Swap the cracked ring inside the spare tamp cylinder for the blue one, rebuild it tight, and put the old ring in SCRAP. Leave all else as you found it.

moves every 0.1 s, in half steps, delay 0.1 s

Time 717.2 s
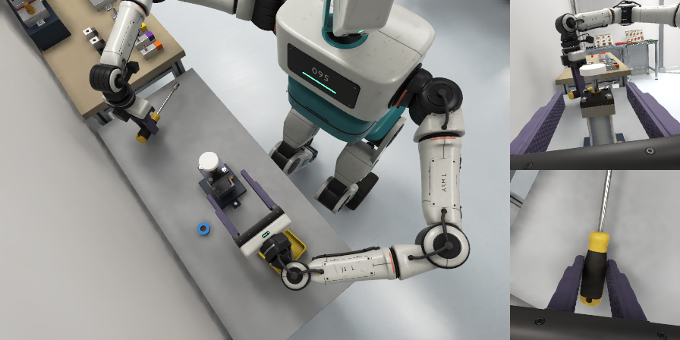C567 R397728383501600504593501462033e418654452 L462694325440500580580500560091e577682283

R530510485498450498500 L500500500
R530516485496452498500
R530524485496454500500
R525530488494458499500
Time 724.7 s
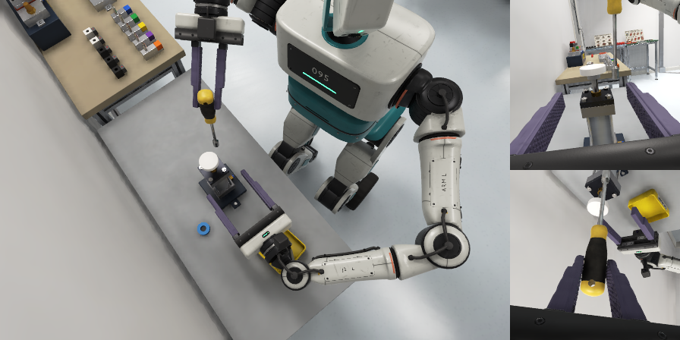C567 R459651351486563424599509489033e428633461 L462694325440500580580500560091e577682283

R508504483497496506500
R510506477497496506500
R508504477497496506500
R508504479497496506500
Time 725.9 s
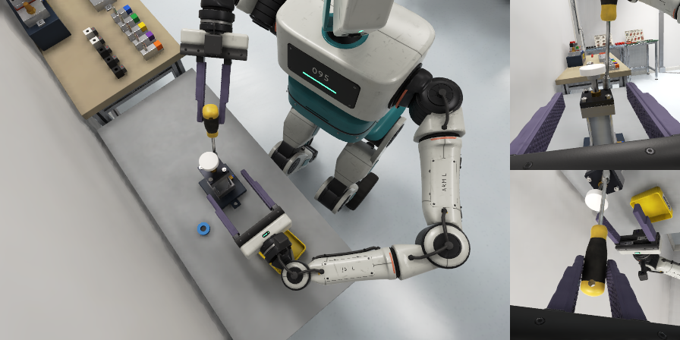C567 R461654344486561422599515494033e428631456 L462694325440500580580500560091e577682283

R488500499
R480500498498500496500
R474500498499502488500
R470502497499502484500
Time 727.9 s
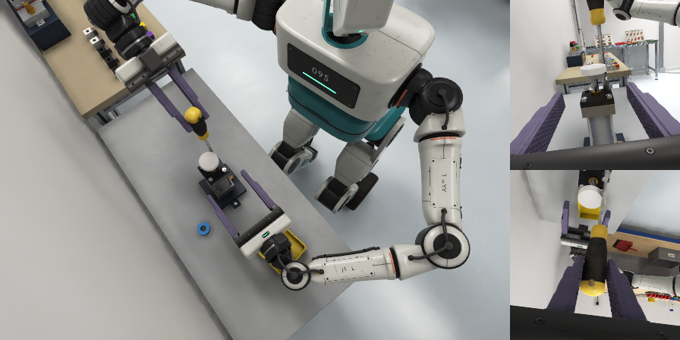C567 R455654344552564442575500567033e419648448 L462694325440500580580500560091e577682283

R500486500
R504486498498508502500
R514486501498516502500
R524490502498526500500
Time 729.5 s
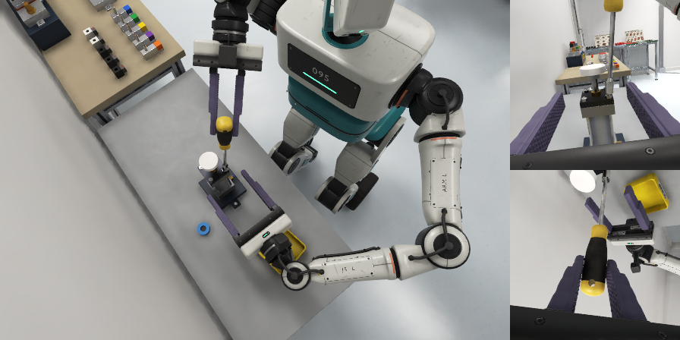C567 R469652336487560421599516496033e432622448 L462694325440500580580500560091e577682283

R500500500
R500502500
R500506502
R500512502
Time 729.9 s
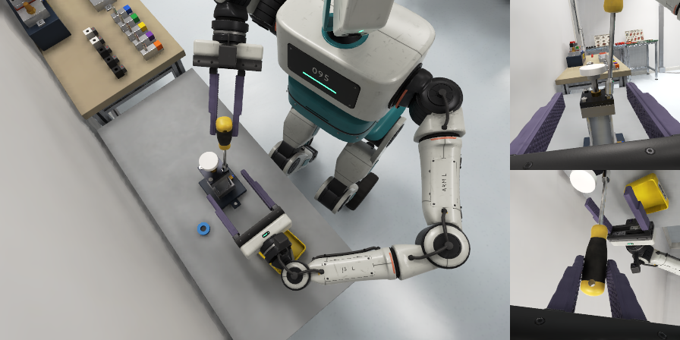C567 R469653336487560421599516496033e432623448 L462694325440500580580500560091e577682283

R498508502
R494504499502502500500
R490502499
R490502499
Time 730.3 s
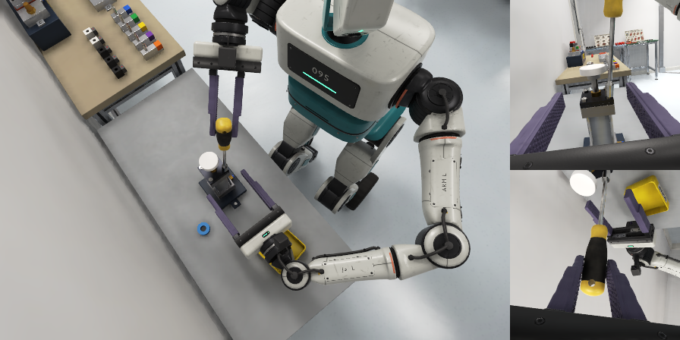C567 R468654336486561422599516495033e432623448 L462694325440500580580500560091e577682283

R488502499
R486504499500500502500
R480502498500500496500
R474500498501500488500
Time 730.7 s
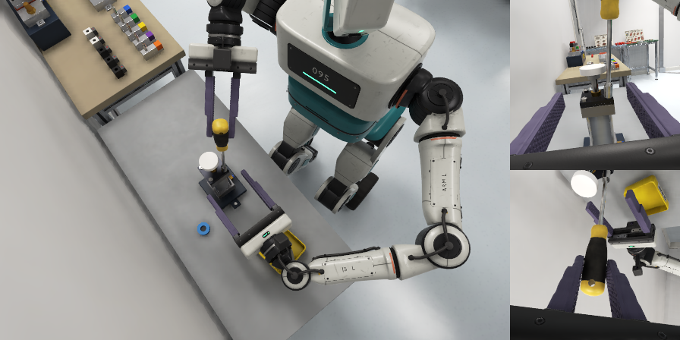C567 R466654336489561422599513496033e430625448 L462694325440500580580500560091e577682283

R470500497501500484500
R474500498503498486500
R486500499503486492500
R496500500502472498500
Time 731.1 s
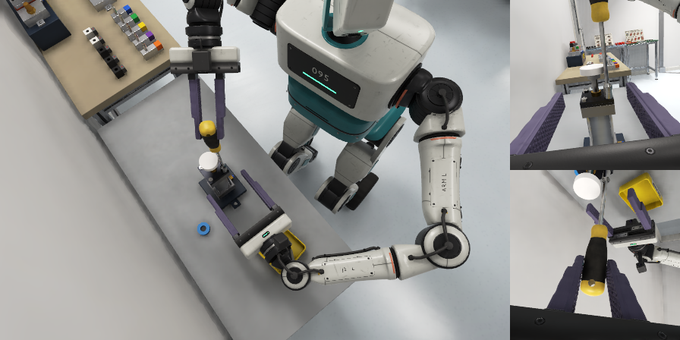C567 R461654335500563423600501501033e426632451 L462694325440500580580500560091e577682283

R500500502500464500500
R502500502500464500500e486528503
R502500500500464502500
R502500500502464502500
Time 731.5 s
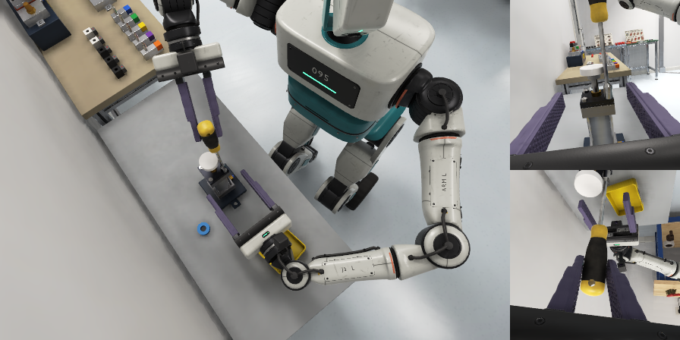C567 R461654335518563425597501524033e423637452 L462694325440500580580500560091e577682283

R500500500500464500500
R500500500500464500500
R502500500500464500500
R502500500500464502500
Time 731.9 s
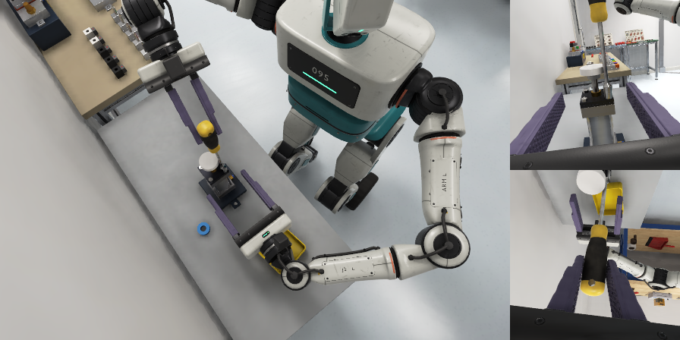C567 R461654335540564434585500553033e420643446 L462694325440500580580500560091e577682283

R502500500500462500500
R500500500500468500500
R500500500498488500500
R500500500498508500500
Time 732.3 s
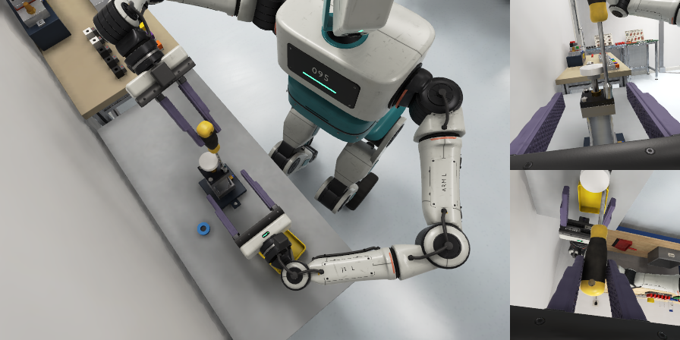C567 R461654335553564444572500569033e419645440 L462694325440500580580500560091e577682283

R500494500498512500500
R500486498
R501484494500506500500
R501486486500512502500e508480503
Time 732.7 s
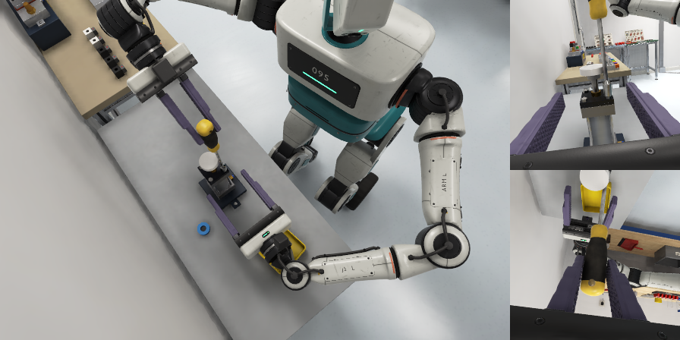C567 R461652335549564441577500564033e419644441 L462694325440500580580500560091e577682283

R502492478500522502500
R501496472502532502500
R501500470502536502500
R497500470502534502500
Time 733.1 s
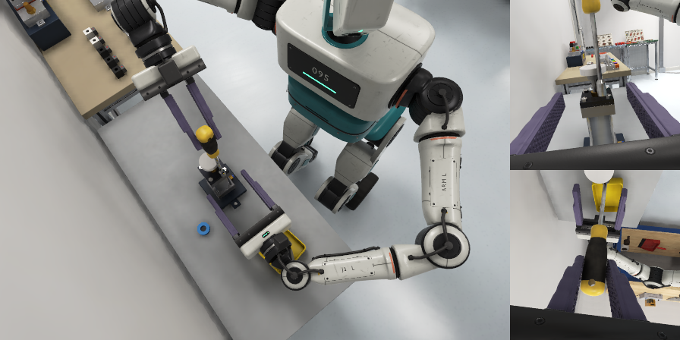C567 R462651329534565432589501546033e422638441 L462694325440500580580500560091e577682283

R484500476502534498500
R471500483501534492500
R459500492501532490500
R450500499501532488500
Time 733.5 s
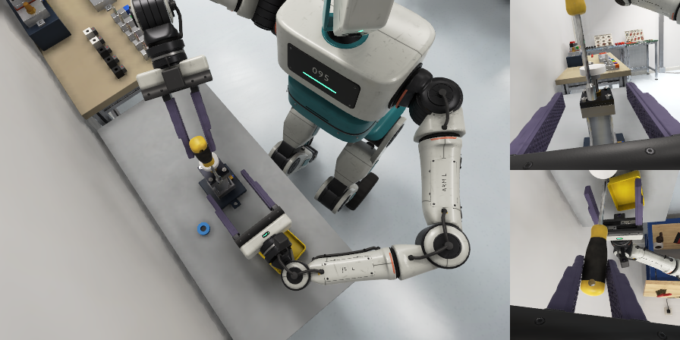C567 R456652325519565427597497523033e424634442 L462694325440500580580500560091e577682283

R445502503501532486500e504496520
R449504505501530486500e506494519
R461502509501524490500
R475502514501516494500
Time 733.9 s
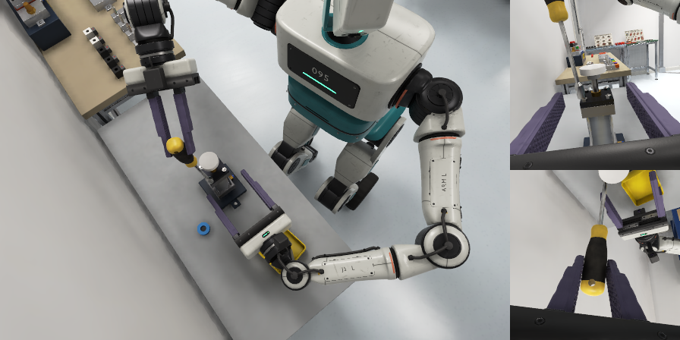C567 R446652326510564424599488503033e424634446 L462694325440500580580500560091e577682283

R489502511500508498500
hold
R500500500502500500500
hold
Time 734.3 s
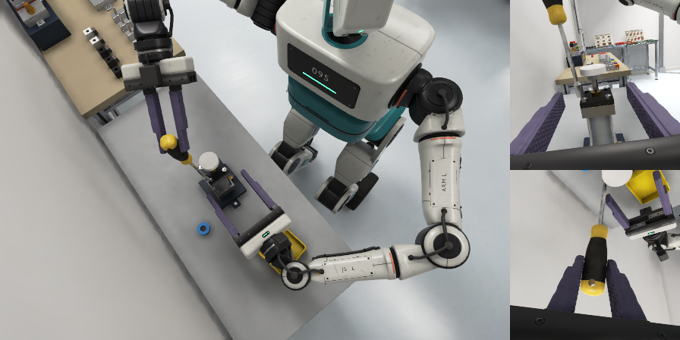C567 R444653327507565424599486497033e424634448 L462694325440500580580500560091e577682283

hold
R500504502500502498500
R500508502500504496500
R504506500
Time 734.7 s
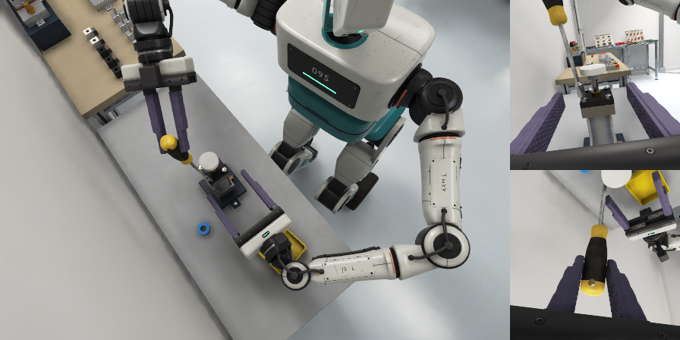C567 R444653328507565424599485496033e424634448 L462694325440500580580500560091e577682283

R508502501
R508500501
R508500503
R510500503500500498500
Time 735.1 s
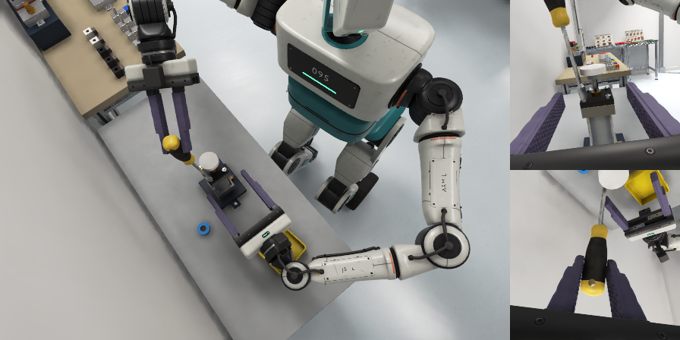C567 R445654328506565424599485496033e424634448 L462694325440500580580500560091e577682283

R514500501500500498500
R520500502500500504500
R528500503499500510500
R530500503499500514500
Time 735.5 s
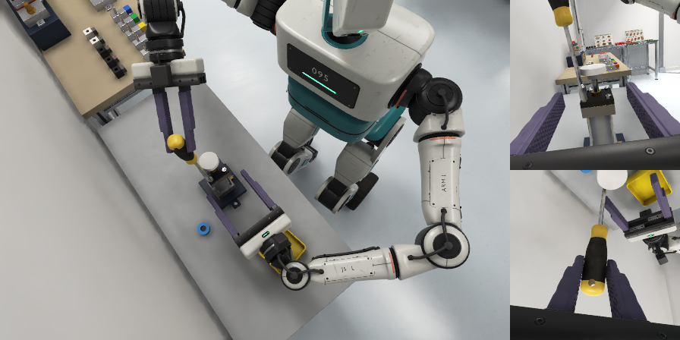C567 R448654328501564423600492495033e426632449 L462694325440500580580500560091e577682283

R526502502499496514500
R516502501499484508500
R506500501500470500500
R502500500500462498500
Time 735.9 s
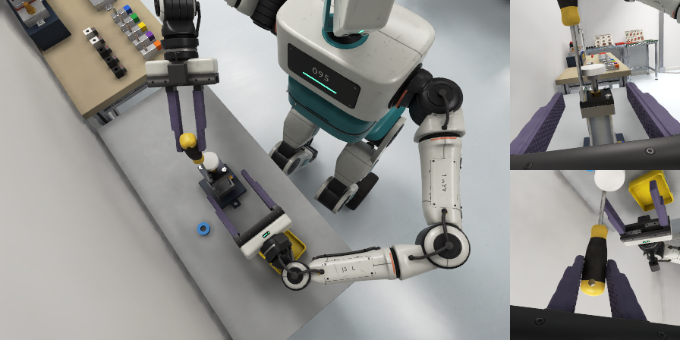C567 R452654328505564423600500507033e425633448 L462694325440500580580500560091e577682283

R502500500500462498500
R502500500500464498500
R502500500500464498500
R504500500498464498500e490516481
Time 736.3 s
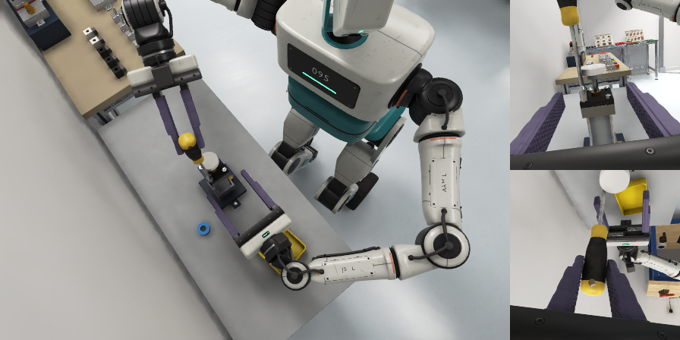C567 R452654328524564427595499531033e422638446 L462694325440500580580500560091e577682283

R504500500498464500500
R504500500498464498500
R502500500500464498500
R502500500500462498500
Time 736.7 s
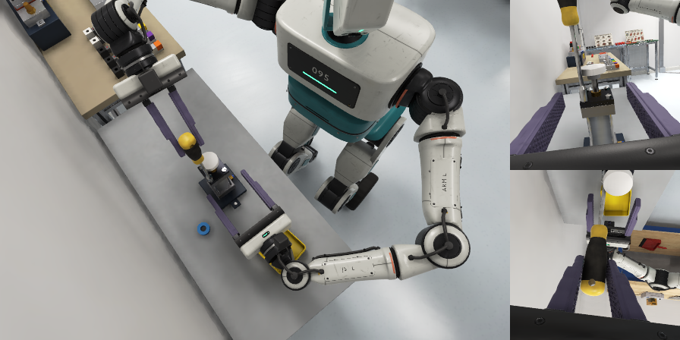C567 R452654329545564438581500559033e420642439 L462694325440500580580500560091e577682283

R504500500498468498500
R502500500498488498500
R502498500498508498500
R502492500498510498500
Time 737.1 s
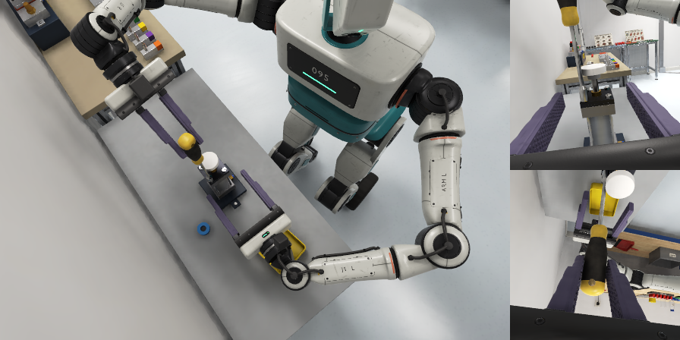C567 R453654329552564443574500567033e419644435 L462694325440500580580500560091e577682283

R500484500500506498500
R496484498500508498500
R490486497500512498500
R480492500500522498500
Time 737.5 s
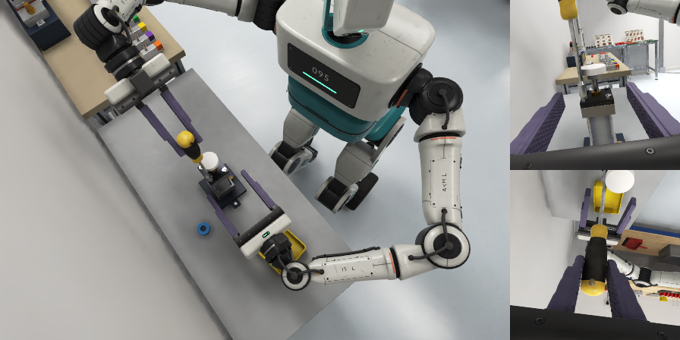C567 R452651328549563440578499562033e420642436 L462694325440500580580500560091e577682283

R470498497502530500500
R468500499502534500500
R470500499502534498500
R472500503502534496500
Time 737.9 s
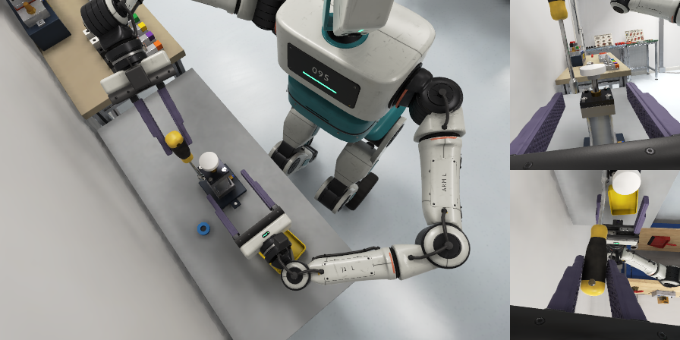C567 R446651328535564431590498544033e420641441 L462694325440500580580500560091e577682283

R475500508503534494500e509486531
R479502514503534492500
R482502520503532492500
R484502525503532490500
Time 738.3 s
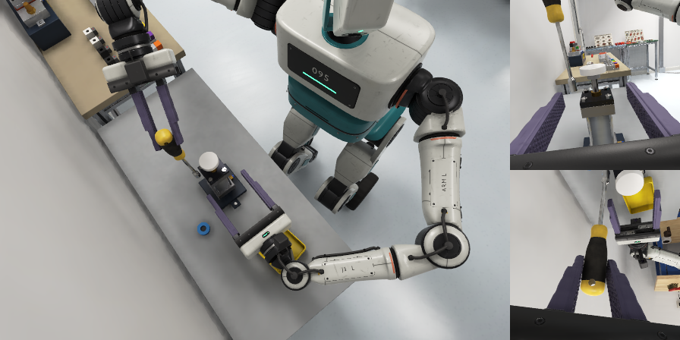C567 R440651331518564425598492517033e422639450 L462694325440500580580500560091e577682283

R486502525503532490500
R488502523503530492500
R488504521503524492500
R493502513503514494500
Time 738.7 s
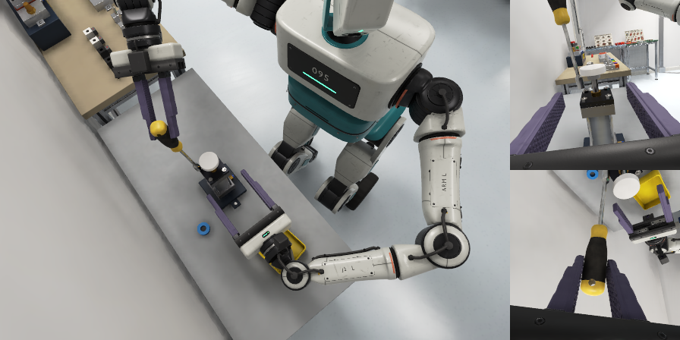C567 R438652336506564424599485495033e424638456 L462694325440500580580500560091e577682283

hold
hold
hold
R500506496500498502500
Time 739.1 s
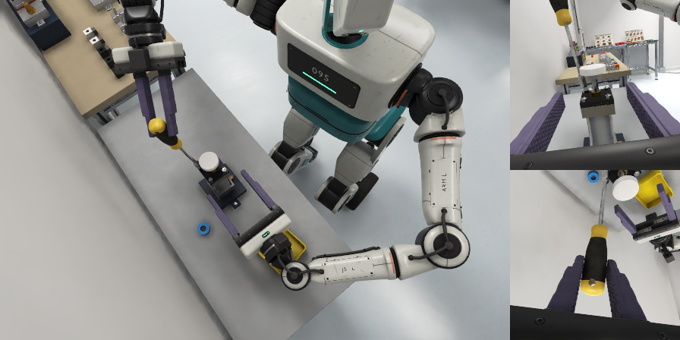C567 R437652337505565424598484493033e424638456 L462694325440500580580500560091e577682283

R501512494502496502500
R504510496
R508504501
R510504501
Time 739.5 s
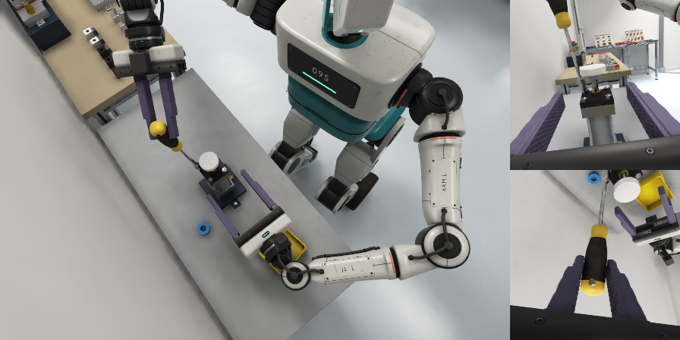C567 R438654336505566425599485494033e424638455 L462694325440500580580500560091e577682283

R508502499
R510500501
R512498501
R518498502498500504500
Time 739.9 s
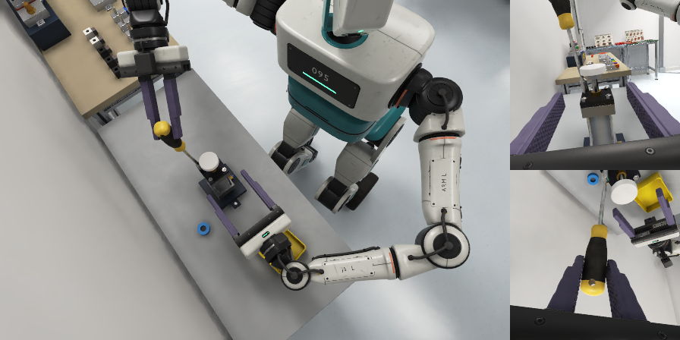C567 R439654336504566425599487494033e424638455 L462694325440500580580500560091e577682283

R526500502497498512500
R530500503497498516500e510484503
R526500500499496516500e510482503
R516500499499484508500
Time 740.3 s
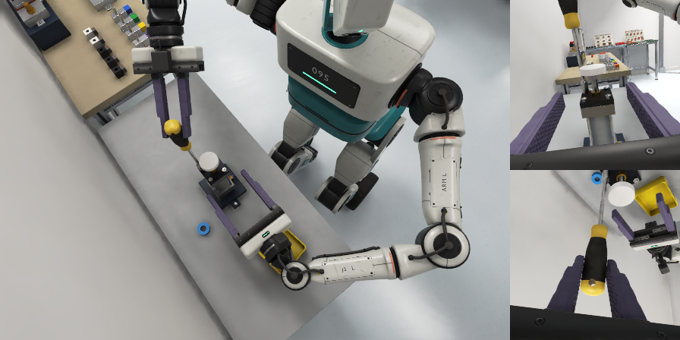C567 R444654337498565424600498495033e425636456 L462694325440500580580500560091e577682283

R504500500498470502500
R500500500498464498500
R500500500498464498500
R502500498498464500500
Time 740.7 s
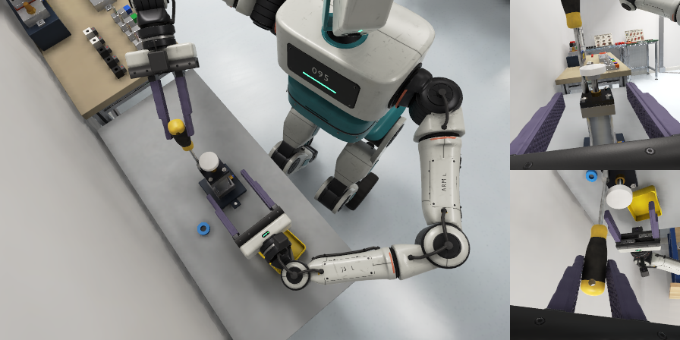C567 R446654337515565425598500520033e423640455 L462694325440500580580500560091e577682283

R502500500498464500500
R502500498498464500500
R502500498498464500500
R502500498498464500500
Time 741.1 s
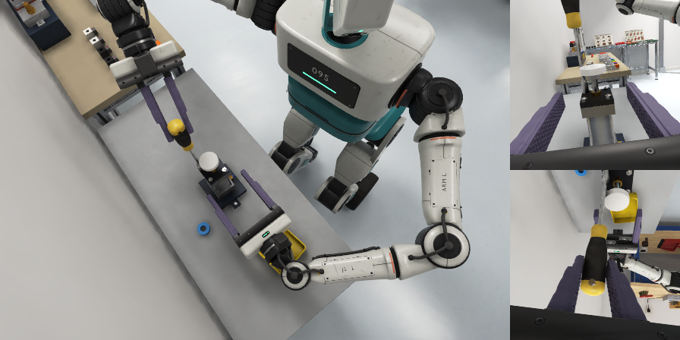C567 R446654337535565433589500546033e420643450 L462694325440500580580500560091e577682283

R502500500498464500500
R502498500498464500500
R504498500498468500500e499496466
R502500498498488500500
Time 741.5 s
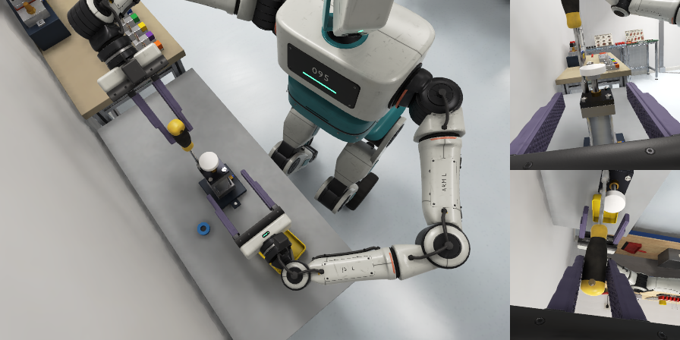C567 R446654337552565444573499568033e419644441 L462694325440500580580500560091e577682283

R502498498498508500500
R500492500498510500500
R498484500
R490484499498502498500
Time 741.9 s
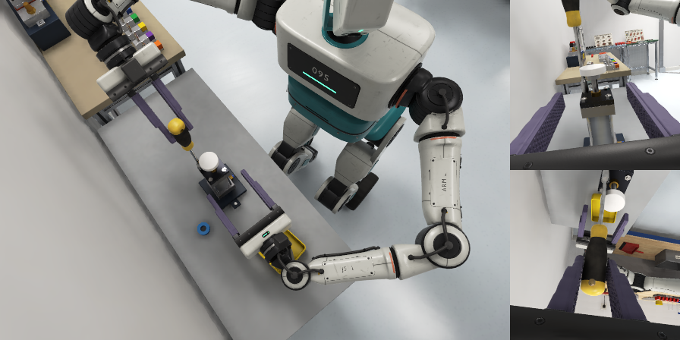C567 R446653337550565442576500565033e420643443 L462694325440500580580500560091e577682283

R482484502
R469486505
R465490505500500502500
R478496504
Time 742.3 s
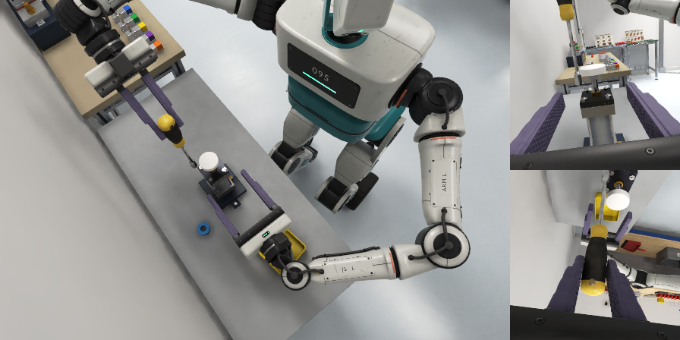C567 R441650337550564441576500565033e420643442 L462694325440500580580500560091e577682283

R492500501
hold
hold
R498508504510504503500
R495516508519506508500
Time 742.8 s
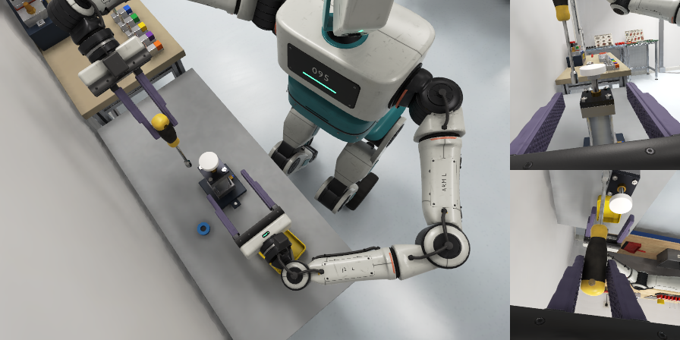C567 R440650338549564441576501565033e420643442 L462694325440500580580500560091e577682283

R491530511531510515500
R487546515539512518500
R484556519542514520500
R480564522544516520500
